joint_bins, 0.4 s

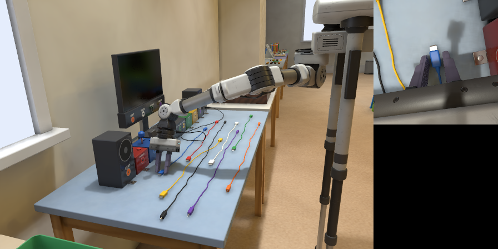R joints -65 97 115 72 -79 -71 -100, 762 431 15, 1 43 -90, 100 -2 0, 26. Torso joints 593. Base. Camera 301 1341 500, 34 -89 -29, -94 -34 -6

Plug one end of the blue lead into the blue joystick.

128 128 128 128 128 128 128 0 128 128 128 128
